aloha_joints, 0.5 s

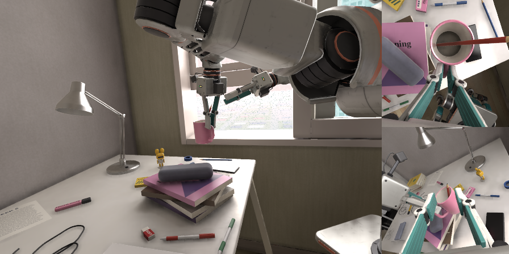R joints 80 0 -72 92 -131 43 28, 523 308 325, 18 93 -31, 85 -31 -42, 40. L joints -12 112 24 127 126 -90 88, 456 425 239, 17 5 -98, 27 -96 0, 10. Torso joints 222. Camera -301 705 379, 95 -25 -18, -27 -96 -9
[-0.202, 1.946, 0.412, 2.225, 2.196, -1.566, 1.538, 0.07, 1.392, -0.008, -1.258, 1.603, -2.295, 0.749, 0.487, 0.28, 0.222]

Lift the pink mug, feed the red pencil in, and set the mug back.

[0.078, 1.742, 0.174, 2.027, 2.199, -1.839, 1.680, 0.00, 1.398, 0.015, -1.251, 1.633, -2.284, 0.762, 0.487, 0.28, 0.222]
